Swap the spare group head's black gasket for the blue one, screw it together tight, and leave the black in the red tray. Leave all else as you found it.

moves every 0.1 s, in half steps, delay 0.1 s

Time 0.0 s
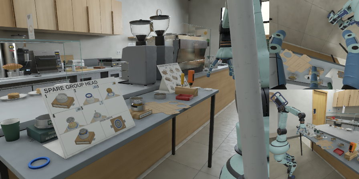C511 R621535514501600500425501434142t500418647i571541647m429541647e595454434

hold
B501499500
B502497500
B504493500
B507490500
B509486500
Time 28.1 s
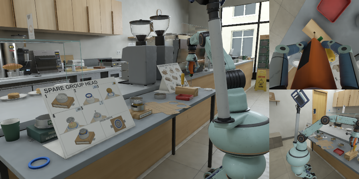C511 R622546677501600499413501549042t500472646i525515646m474515646e623483591

R500520498
R500516498
R500510500
hold
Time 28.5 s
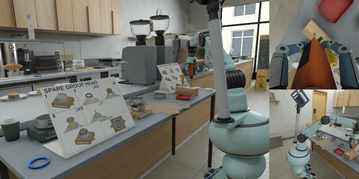C511 R622551677502600499413502549042t500472646i525515646m474515646e623483591

hold
hold
R500518498
R500540498
R500550500
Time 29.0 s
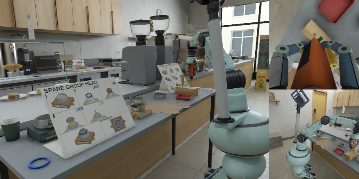C511 R622553677501600499413502549042t500472646i525515646m474515646e623483591

R500548500498502500500
R500538498t499522491i467487482m535481478
R500528498500500500500t499517493i475489488m528485485
R500512498t500506498i491496497m511495496
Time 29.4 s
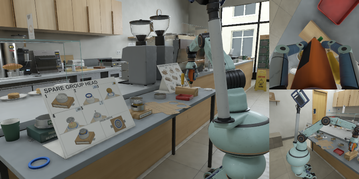C511 R622563677502600498413502549042t500473646i524515646m474515646e622485593

R500502498t500499500i501500500m500501500
Rt500497500i503501500m498502500
Rt500495500i504502500m497502500
Rt500488500i510505500m491505500
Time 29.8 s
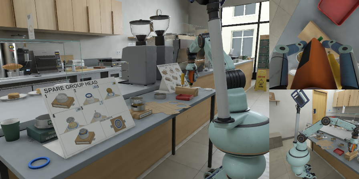C511 R622565677502600499413502549046t500470646i527516647m472517647e622485593

Rt500490500i509505500m492504500
Ri506503500m495502500
Rt500498500
hold
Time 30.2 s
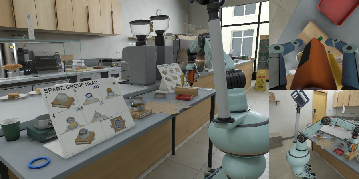C511 R622565677502600499413502549066t500459646i536520647m464520647e622485593

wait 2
R500478500
R500452500
R500428500
R500414500
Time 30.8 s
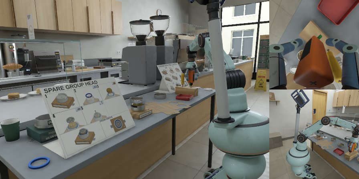C511 R622560677502600499413502549066t500459646i536520647m464520647e622484592

R500406500
R495412495t500498500i502501500m499501500
R472442470
R447478442498502498500
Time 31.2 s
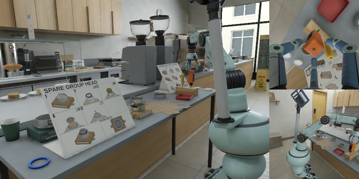C511 R622543676502600499413502549066t500459646i536520647m464520647e623482590

R433500426498504498500
R429514424
R431520426500502500500
R431520424498504500500
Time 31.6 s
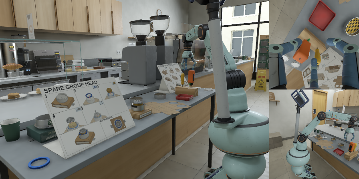C511 R608539662503600499414503551069t500457646i537521647m463521647e617471577

R430518422498504500500
R429518424498502500500
R431518424498502500500
R431518424498504500500
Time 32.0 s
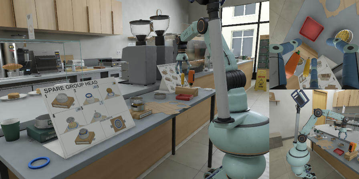C511 R593544645503600498415504553069t500457646i537521647m463521647e613463565

R431518424498504500500
R431520424
R429518424498502500500
R429518424498504500500
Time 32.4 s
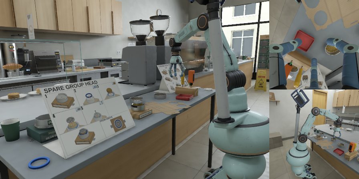C511 R578548629504600498416504555069t500457646i537521647m463521647e610459555

R431520424498504500500
R431520424
R429518424498502500500
R429518424498504500500
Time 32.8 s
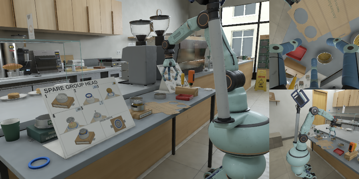C511 R562552612505600497418506557069t500457646i537521647m463521647e608458549

R431520424
R431520424498502500500
R431518424498504500500
R429520424
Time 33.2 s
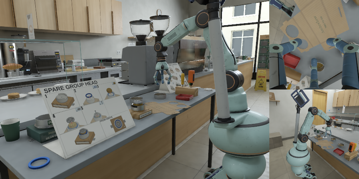C511 R547557595506600497419507558069t500457646i537521647m463521647e603458547

R431520424498502500500
R431520424498502500500
R429520424498504502500
R429520424498504502500
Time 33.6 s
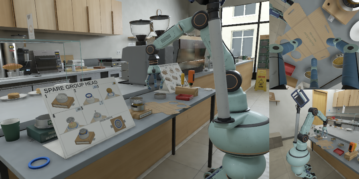C511 R531561578507600496420508560069t500457646i537521647m463521647e596461545

R431520426498502500500
R429520424498502500500
R431520424498504500500
R435522429
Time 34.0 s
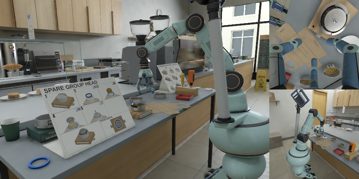C511 R516565562507600495422509562069t500457646i537521647m463521647e586465542

R449524445
R465524463500502502500
R482516481
hold
